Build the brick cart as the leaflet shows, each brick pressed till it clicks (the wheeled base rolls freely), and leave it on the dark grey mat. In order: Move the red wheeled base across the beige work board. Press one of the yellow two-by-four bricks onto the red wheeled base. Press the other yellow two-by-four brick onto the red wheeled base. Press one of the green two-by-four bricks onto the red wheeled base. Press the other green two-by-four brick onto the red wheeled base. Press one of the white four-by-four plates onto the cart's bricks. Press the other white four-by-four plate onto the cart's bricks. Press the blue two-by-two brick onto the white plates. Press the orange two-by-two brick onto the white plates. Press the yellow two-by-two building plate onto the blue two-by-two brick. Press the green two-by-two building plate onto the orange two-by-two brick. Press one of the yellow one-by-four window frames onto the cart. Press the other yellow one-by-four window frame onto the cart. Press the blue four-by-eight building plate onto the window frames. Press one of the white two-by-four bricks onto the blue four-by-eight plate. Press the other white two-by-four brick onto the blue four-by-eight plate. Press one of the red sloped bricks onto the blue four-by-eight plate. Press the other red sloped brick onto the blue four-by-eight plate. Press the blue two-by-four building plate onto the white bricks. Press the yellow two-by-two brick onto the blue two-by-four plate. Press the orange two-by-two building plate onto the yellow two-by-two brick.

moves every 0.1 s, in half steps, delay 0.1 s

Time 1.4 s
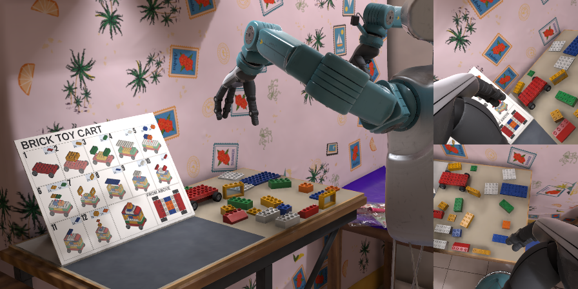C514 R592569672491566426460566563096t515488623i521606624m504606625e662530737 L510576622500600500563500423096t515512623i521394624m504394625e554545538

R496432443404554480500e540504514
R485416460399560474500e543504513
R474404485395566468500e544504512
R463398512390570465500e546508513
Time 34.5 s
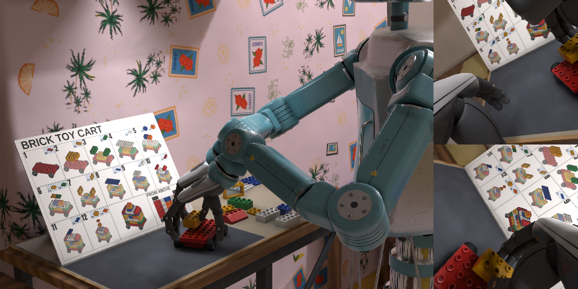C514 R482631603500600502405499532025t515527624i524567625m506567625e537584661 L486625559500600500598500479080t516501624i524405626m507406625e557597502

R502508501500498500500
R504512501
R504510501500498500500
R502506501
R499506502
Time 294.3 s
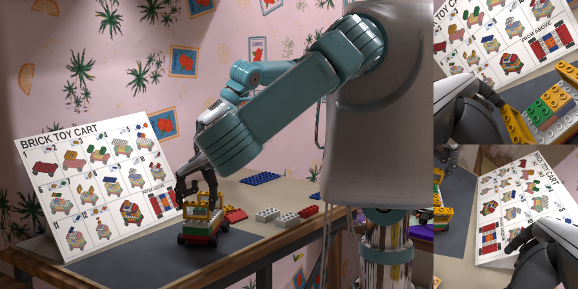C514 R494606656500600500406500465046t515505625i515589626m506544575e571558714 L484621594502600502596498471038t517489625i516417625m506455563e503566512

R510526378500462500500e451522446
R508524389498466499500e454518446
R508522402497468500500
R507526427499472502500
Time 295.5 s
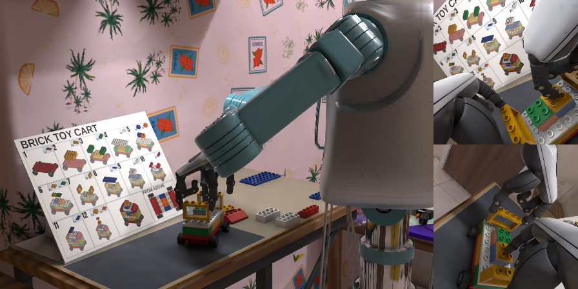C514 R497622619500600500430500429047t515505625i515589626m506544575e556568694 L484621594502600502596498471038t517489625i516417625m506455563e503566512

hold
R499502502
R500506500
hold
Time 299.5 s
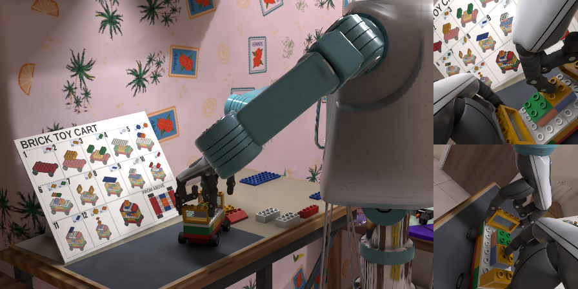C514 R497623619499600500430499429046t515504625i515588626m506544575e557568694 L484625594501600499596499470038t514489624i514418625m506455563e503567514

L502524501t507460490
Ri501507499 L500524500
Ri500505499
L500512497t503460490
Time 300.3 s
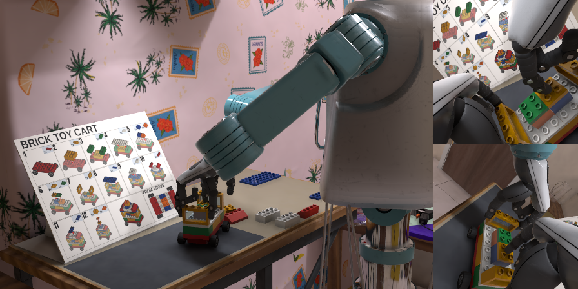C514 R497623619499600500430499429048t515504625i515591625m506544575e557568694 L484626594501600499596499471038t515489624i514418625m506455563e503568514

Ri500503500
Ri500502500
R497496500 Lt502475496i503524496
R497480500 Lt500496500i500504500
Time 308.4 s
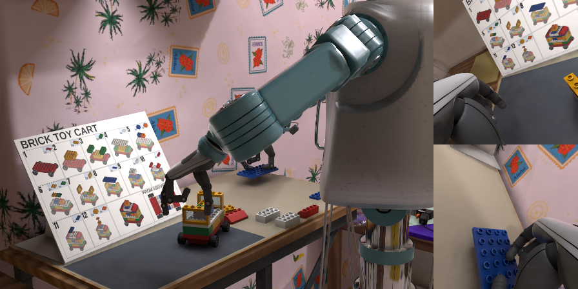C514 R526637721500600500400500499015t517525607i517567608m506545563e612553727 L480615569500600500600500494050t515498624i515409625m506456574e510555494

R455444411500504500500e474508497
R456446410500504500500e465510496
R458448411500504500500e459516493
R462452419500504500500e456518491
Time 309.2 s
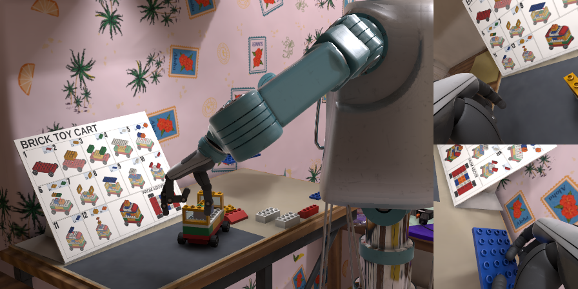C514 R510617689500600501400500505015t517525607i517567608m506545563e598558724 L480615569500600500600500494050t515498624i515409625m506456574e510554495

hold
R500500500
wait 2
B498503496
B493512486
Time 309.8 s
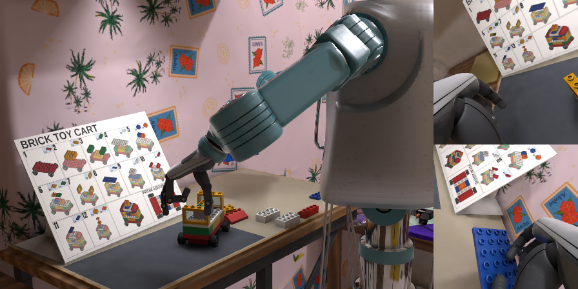C514 R509615686499600500400499506015t517525607i517567608m506545563e596559723 L480615569500600500600500494050t515498624i515409625m506456574e510554494

B486525472
B480537458
R499498494501500498500 B476546448
B473550443
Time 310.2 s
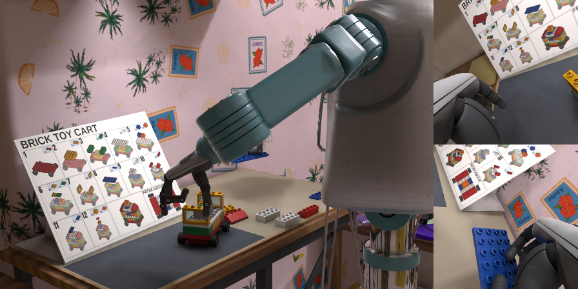C514 R518616682500600500401500514015t517525607i517567608m506545563e607559712 L479615567500600500599500486050t515498624i515409625m506456574e503554490

B473551443
B475547446
B479540454
B484530465
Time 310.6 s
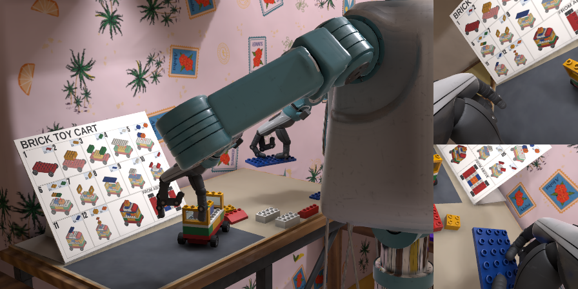C514 R535615669500600500405500530015t517525607i517567608m506545563e628559683 L477615562500600500595500469050t515498624i515409625m506456574e487554483

B490518479
hold
hold
hold
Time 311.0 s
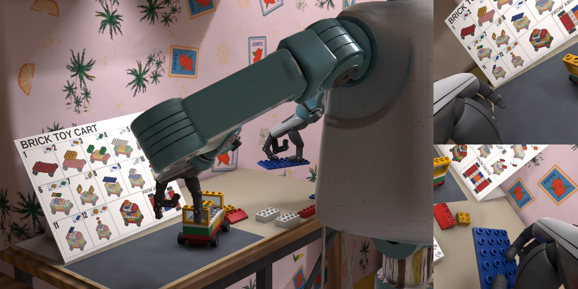C514 R541615662500600501407500537015t517525607i517567608m506545563e635559670 L476615560500600500593500462050t515498624i515409625m506456574e480554481

hold
hold
hold
hold
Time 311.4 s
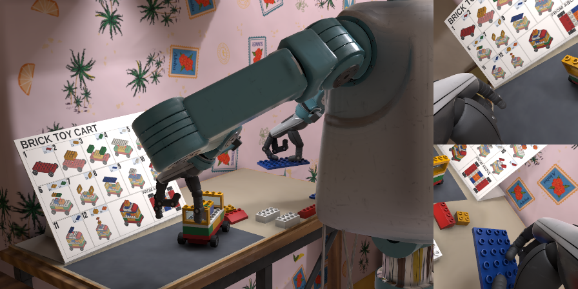C514 R541615663500600500407500537015t517525607i517567608m506545563e635559670 L476615561500600500593500463050t515498624i515409625m506456574e481554481

R480500480500490500500
R458498457500480500500
R435498434500472500500
R422500421500466500500
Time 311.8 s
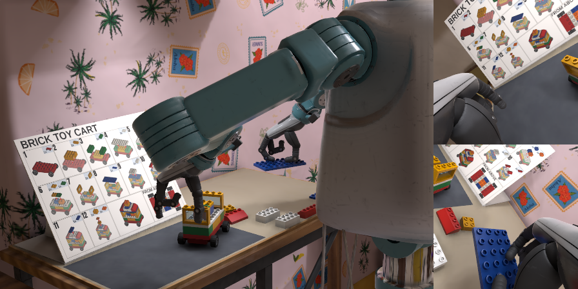C514 R537615659500600500405500531015t517525607i517567608m506545563e631560670 L476615561500600500593500463050t515498624i515409625m506456574e481554481

R414500412500460500500
R409498408500458500500e398508481
R408498407499458502500e395502476
R408498407499460502500e395500466
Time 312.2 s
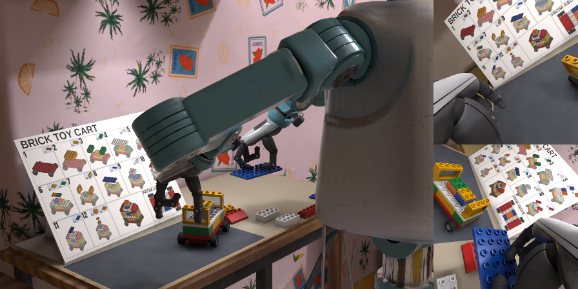C514 R519615641501600500400501503015t517525607i517567608m506545563e611564667 L476615561500600500593500463050t515498624i515409625m506456574e481554481

R411500407499460502500e397498457
R414498409500460503500
R422500421500460503500
R434504432499462502500
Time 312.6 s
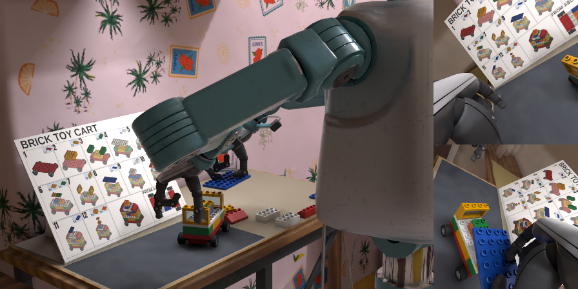C514 R500615621500600500404500474015t517525607i517567608m506545563e589563658 L476615561500600500593500463050t515498624i515409625m506456574e481554481

R447516448500472500500
R461526459500482500500
R479520475
R492508491
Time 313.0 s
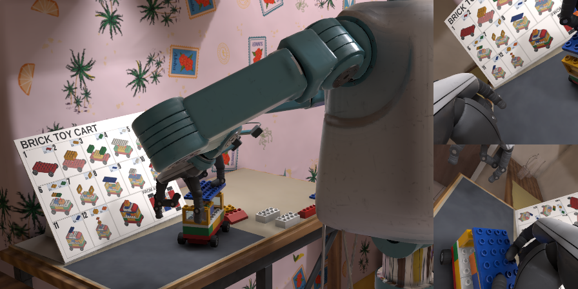C514 R488618610500600500411500454015t517525607i517567608m506545563e575563647 L476615561500600500593500463050t515498624i515409625m506456574e481554481

R500502500500500503500
hold
hold
R503502500500502497500
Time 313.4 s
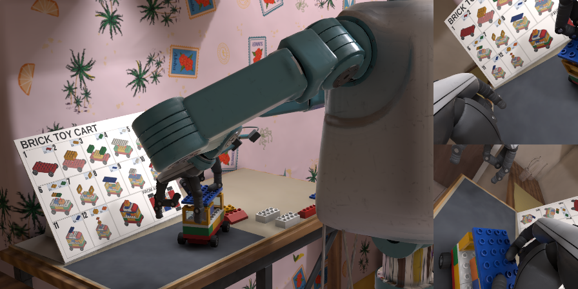C514 R487620608499600500412500453015t517525607i517567608m506545563e575563646 L476615561500600500593500463050t515498624i515409625m506456574e481554481

R504504501
hold
R502504501
R498504499
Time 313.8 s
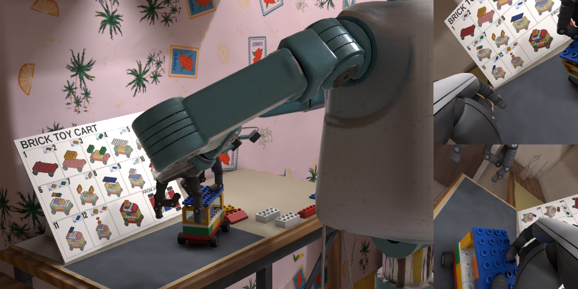C514 R488620609501600500411501453015t517525607i517567608m506545563e575564646 L476615561500600500593500463050t515498624i515409625m506456574e481554481

R498506499
R498514499
R500522500500500497500
R500530503
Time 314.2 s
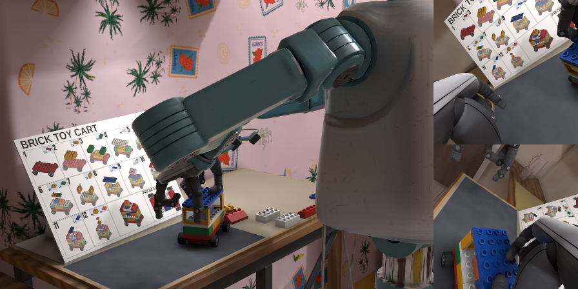C514 R488621608500600500412500453015t517525607i517567608m506545563e575564645 L476615561500600500593500463050t515498624i515409625m506456574e481554481

R502536504502500497500
R503532505502500497500
R502530507
R502516507
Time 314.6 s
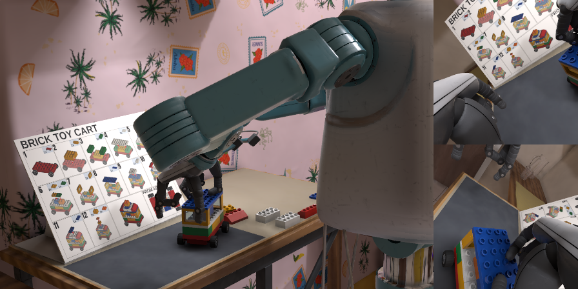C514 R487622608501600500412501453016t517525606i517567608m506545563e574564644 L477615560500600500593500463050t515498624i515409625m506456574e481554481

R504504508500502500500
R503500505
hold
hold
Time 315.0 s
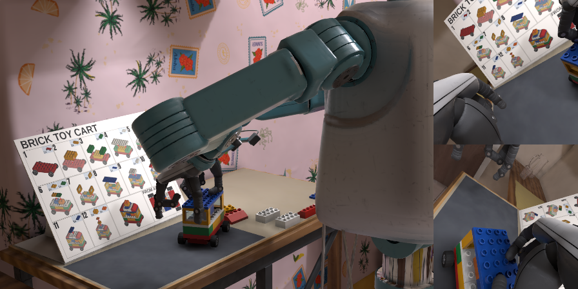C514 R488622609501600500411501454015t517525607i517567608m506545563e575565645 L476615561500600500593500463050t515498624i515409625m506456574e481555481

hold
hold
hold
Lt501500501i501499501m500500501
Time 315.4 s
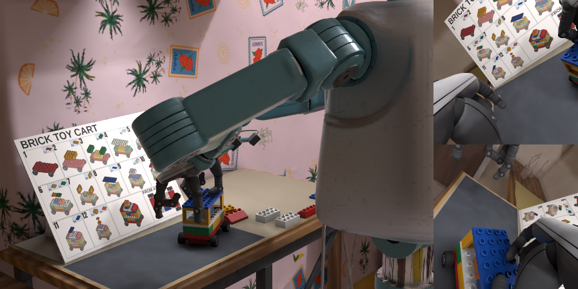C514 R488622608501600500411501454015t517525607i517567608m506545563e575565645 L476615561500600500593500463050t515498624i515409625m506456574e481554481

Lt500503501i502495501m499499512
Lt500509500i505492500m498486534
Lt500512499i506491500m499463547
Lt500511498i507491498m501442538
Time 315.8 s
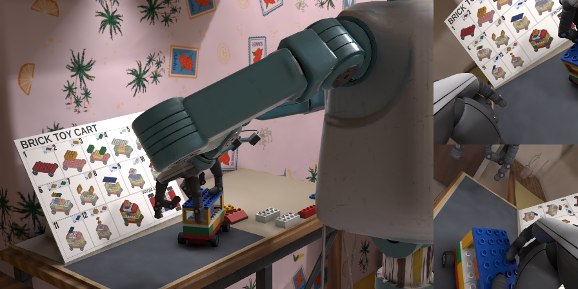C514 R488622608501600500411501454015t517525607i517567608m506545563e575565645 L476615561500600500593500463056t515501625i517404626m506456588e481554481

Li505493499m502455519
Lm502469503
hold
Lm500493499
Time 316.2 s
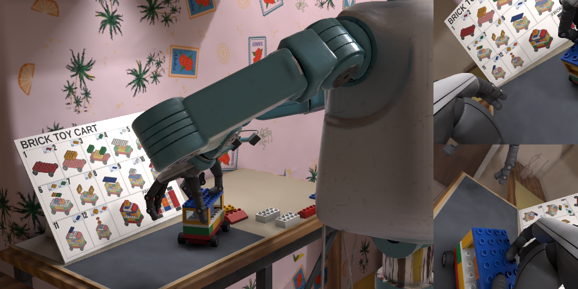C514 R488622608501600500411501454015t517525607i517567608m506545563e575565645 L476615561500600500593500463096t515512623i524394624m506401626e481554481

hold
hold
hold
R500502500t502517493i503484492 Lt500496501i500504501m500502500
Rt501508497i501492497 Lt500488501i500510501m500508500
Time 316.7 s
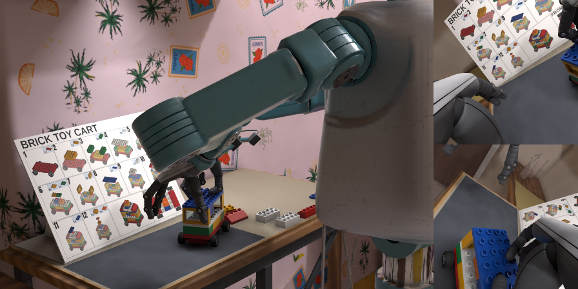C514 R488622608501600500411501454015t517525607i517567608m506545563e575565645 L476615561500600500593500463096t515512623i524394624m506394625e481554481

Rt500499500i500500501 Lt500483501i500515501m500513500
Ri500501500 Lt500486500i500512500m500513500
Rt500498500i500502500 Lt500488500i500511500m500513500
Rt500498500 Lt500487500i500512500m500512500
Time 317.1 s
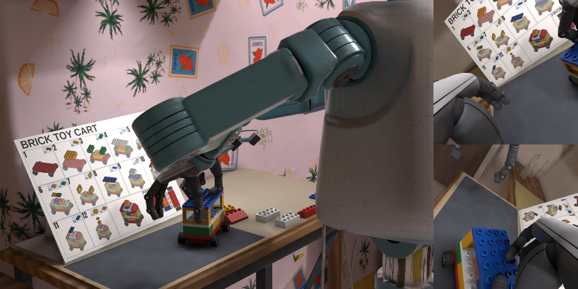C514 R488622608501600500411501454016t517525607i517567608m506545563e575565645 L476615561500600500593500463075t515497624i524408625m506406625e481554481

Ri500502500 Lt500488500i500512500m500512500
Ri500502500 Lt500494500i500510500m500512500
Rt500498500 Lt500497500i500505500m500505500
Rt500498501 Lt500498500i500503500m500505500
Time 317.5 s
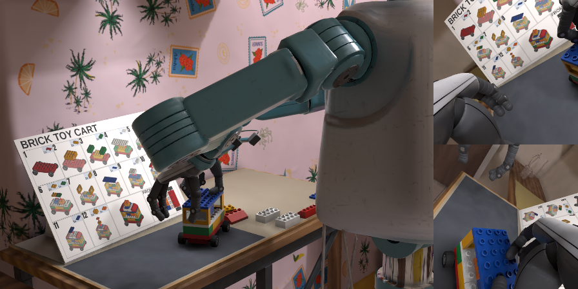C514 R488622608501600500411501454018t517524606i517568608m506545563e575565645 L476615561500600500593500463048t515484624i524422625m506420625e481554481

Lt501495500i499503500m500501500
Ri499502501 Lt500501500i500501500m500500501
Lt500497500i500502500m500502500
Lt500501500i500499500m500501500
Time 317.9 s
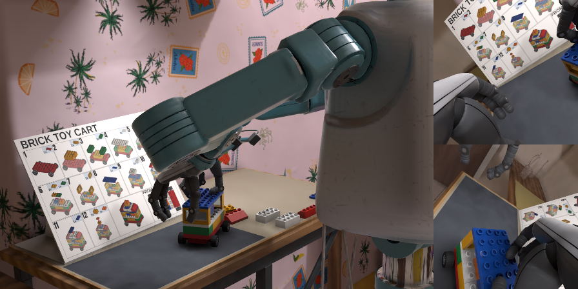C514 R488622608501600500411501454019t517523607i517569608m506545563e575565645 L476615561500600500593500463042t515481624i524426625m506424625e481554481

hold
hold
hold
Ri500501501
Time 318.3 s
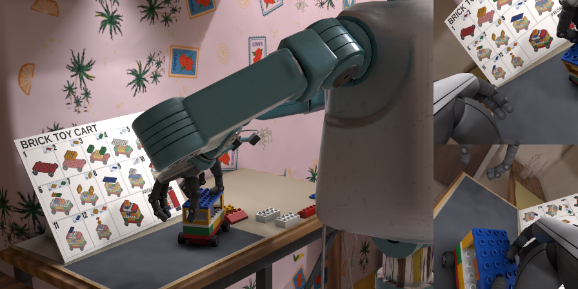C514 R488622608501600500411501454019t517523607i517569608m506545563e575565645 L476615561500600500593500463042t515482624i524425625m506425625e481554481

hold
L513498516500502500500
L534496537500506500500
R503484505 L555494559500508500500
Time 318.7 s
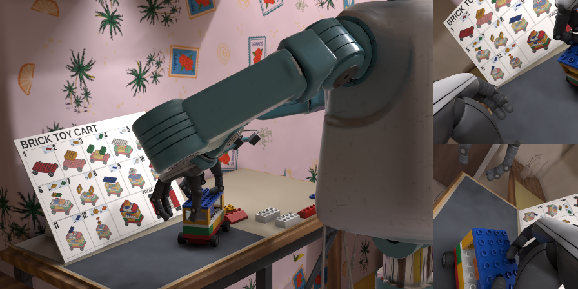C514 R488622608501600500411501454019t517523607i517569608m506545563e575565645 L478615563500600500592500462042t515482624i524425625m506425625e480555482

R511458511500502500500 L569492574500510500500
R528446532500504500500t500501500m500499503e528474548 L577490583500512500500e500550604
R552452556500506500500t500502499i500500499m500499507e553476565 L580490586500514500500e505544613
R570464573500508500500m500499508e575484569 L582494587500514500500e515542616
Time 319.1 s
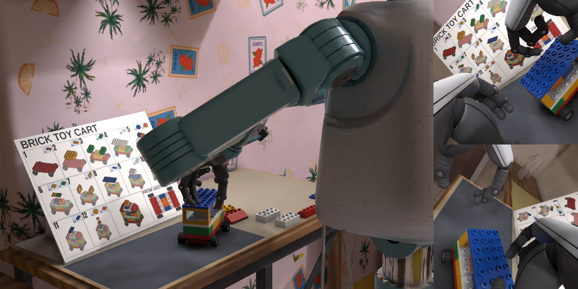C514 R492614613501600500410501456020t517522607i517570609m506544564e578562651 L493613578500600500589500454042t515482624i524425625m506425625e480566499

R578472579500508500500i500499499m500500506e586486565 L582498587500512500500e527538615
R581476582498506499500m500500505 L580508586500512500500e536534610
R581476582498506499500 L581518584500514500500e542530602
R580476583500506500500 L580528583500514500500e548526591
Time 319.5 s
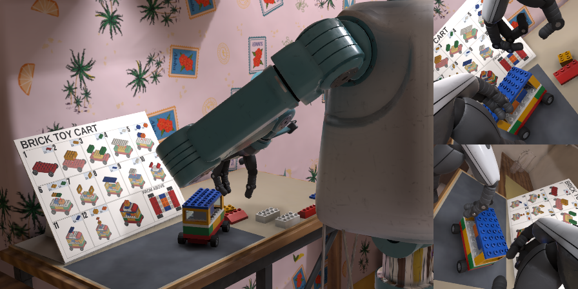C514 R509608630500600500408500460017t517524606i517569608m506543573e595558664 L510614597500600500584500446042t515482624i524425625m506425625e485574523

R580476583500506500500 L578536582500514500500e554522583
R578476582498506499500 L577540581500514500500e557518576
R578476579498506499500 L575540579503512500500e558514571
R573478575501506498500 L569538574503512500500
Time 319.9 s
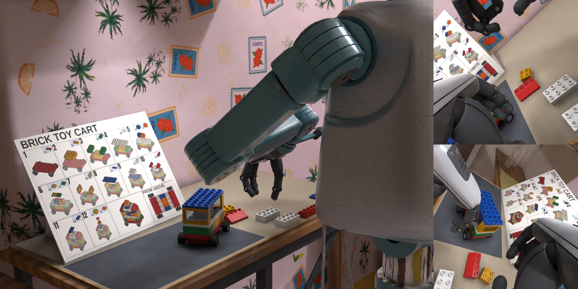C514 R526602647500600500406500465017t517524606i517569608m506543574e615553672 L527621614500600499579500438042t515482624i524425625m506425625e496578542

R565480569501506498500 L562536567501514498500
R554484558500504500500 L546540549501512498500
R545486546500504500500 L528546529
R529492528 L511536511503504500500
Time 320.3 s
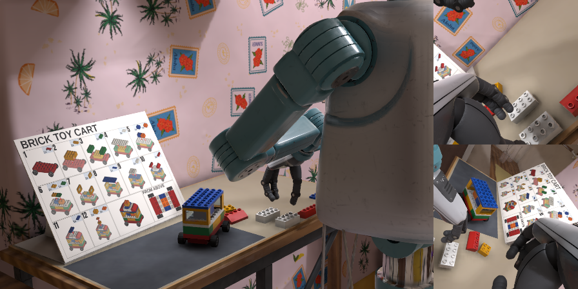C514 R539599661499600500405499468017t517524606i517569608m506543574e631549674 L538629627500600499573500432042t515482624i524425625m506425625e508580554

R511496511 L503518502
L498504499500500500500
R499500502
L500500500
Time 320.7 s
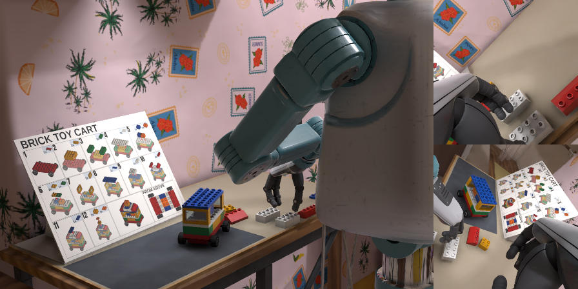C514 R541598663500600500405500469017t517524606i517569608m506543574e635547674 L539633627500600500573500431042t515482624i524425625m506425625e510582554

L499492502
L499466502e489486507
L500440500e484478513
L500424500e483476515
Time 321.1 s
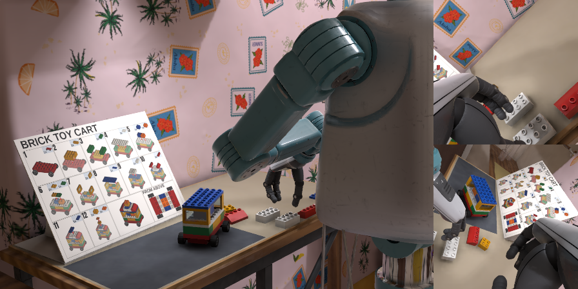C514 R541598663500600500405500469017t517524606i517569608m506543574e635547674 L539628628500600500573500431042t515482624i524425625m506425625e510581555

L500422500e488476516
L500428500e492478517
L500444500e493482515
L500472500e497490508
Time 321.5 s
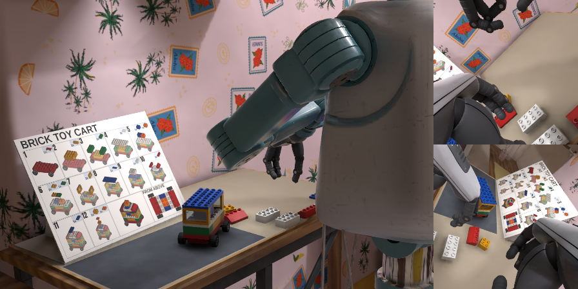C514 R541598663500600500405500469017t517524606i517569608m506543574e635547674 L539613628500600500573500431042t515482624i524425625m506425625e507576558

L502492501
hold
L500500500
hold
L500520500
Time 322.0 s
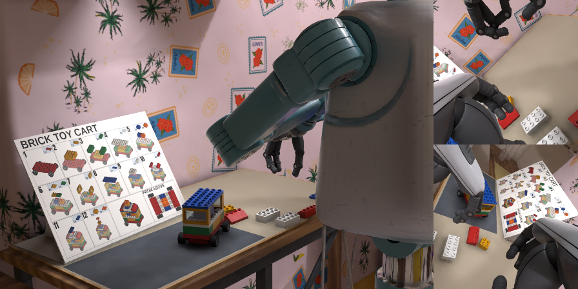C514 R541598663500600500405500469017t517524606i517569608m506543574e635547674 L539610628500600500573500431042t515482624i524425625m506425625e507574559

L502548501
L503572502500498500500
L503580502
L503576502501498498500e513520487
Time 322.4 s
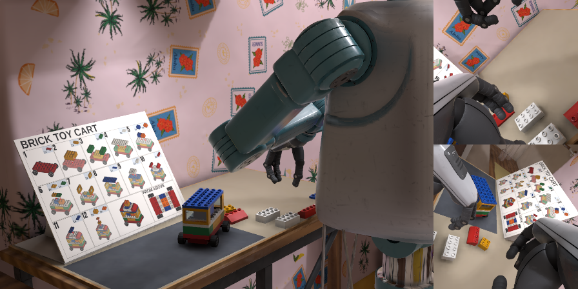C514 R541598663500600500405500469017t517524606i517569608m506543574e635547674 L539619628500600499573500432042t515482624i524425625m506425625e508578557

L502566501
L500542500
hold
L500502500
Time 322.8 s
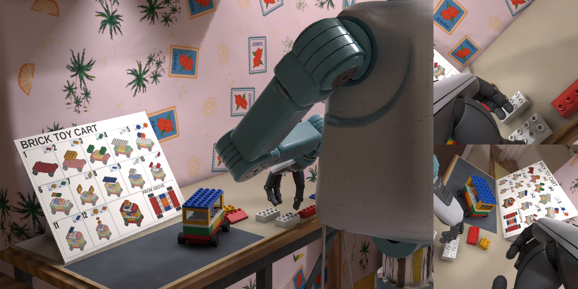C514 R541598663500600500405500469017t517524606i517569608m506543574e635547674 L540633628500600500574500432042t515482624i524425625m506425625e511581555

hold
hold
L489500489
L479500475
L474500472
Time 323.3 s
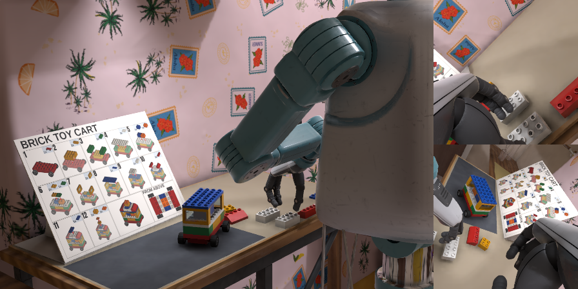C514 R541598663500600500405500469017t517524606i517569608m506543574e635547674 L539633627500600500574500432042t515482624i524425625m506425625e510582554

L479500475
L487500484
hold
hold
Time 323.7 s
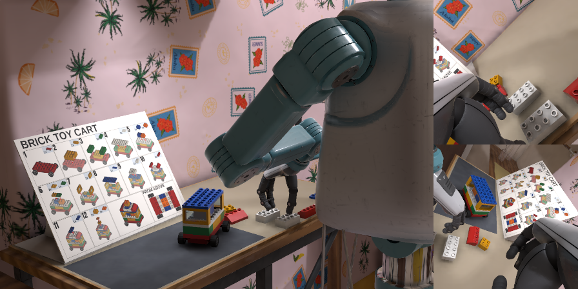C514 R541598663500600500405500469017t517524606i517569608m506543574e635547674 L535633622500600500574500432042t515482624i524425625m506425625e506582549

hold
L500472500e493488509
L500442500e486480514
L500422500e486476517
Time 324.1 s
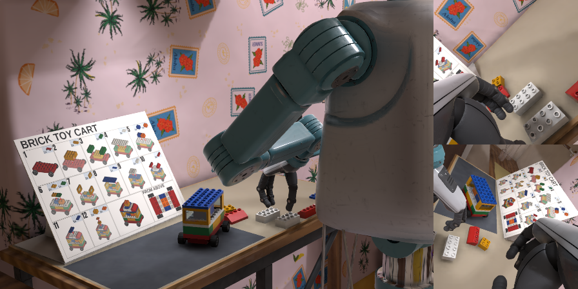C514 R541598663500600500405500469017t517524606i517569608m506543574e635547674 L535629622500600500574500432042t515482624i524425625m506425625e505581549

L500420500e488476519
L502426501e492476519
L502442501e494480518
L500466500
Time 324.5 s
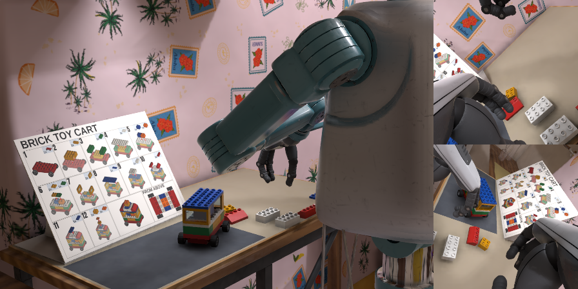C514 R541598663500600500405500469017t517524606i517569608m506543574e635547674 L535613622500600500574500432042t515482624i524425625m506425625e502576553

hold
L500498500
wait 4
L499502502
hold
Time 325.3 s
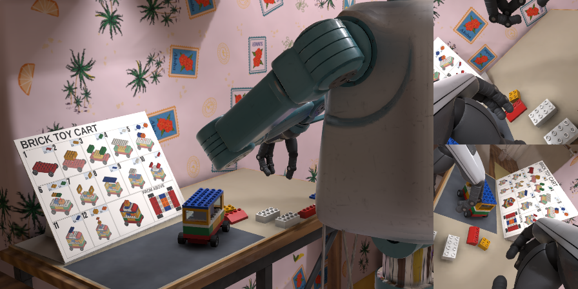C514 R541598663500600500405500469017t517524606i517569608m506543574e635547674 L535610622500600500574500432042t515482624i524425625m506425625e502575554

hold
hold
L510526510
L518556519
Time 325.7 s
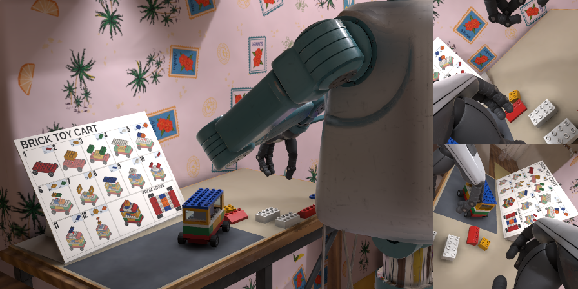C514 R541598663500600500405500469017t517524606i517569608m506543574e635547674 L535611623500600500574500432042t515482624i524425625m506425625e502575554

L521574525
L521578525502500501500
L515574517
L508562509e520512500
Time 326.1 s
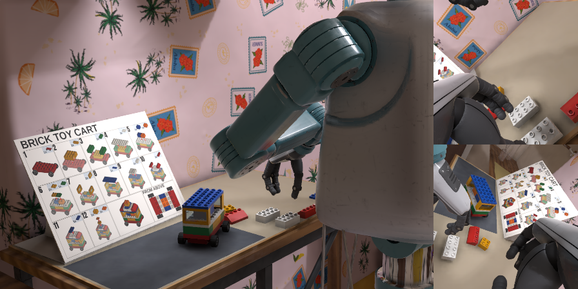C514 R541598663500600500405500469017t517524606i517569608m506543574e635547674 L539627628500600500574500432042t515482624i524425625m506425625e508579555

L503536502
L502512501
hold
hold
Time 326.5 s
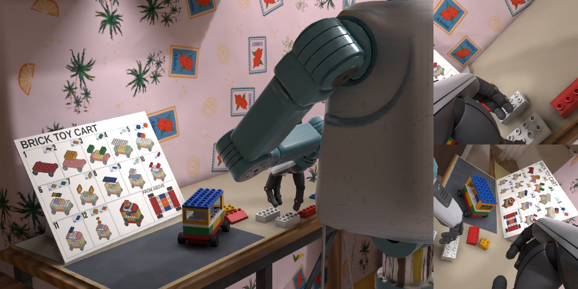C514 R541598663500600500405500469017t517524606i517569608m506543574e635547674 L540633628500600500574500432042t515482624i524425625m506425625e511581555

L489498489
L479498475
L475500470
L477500474
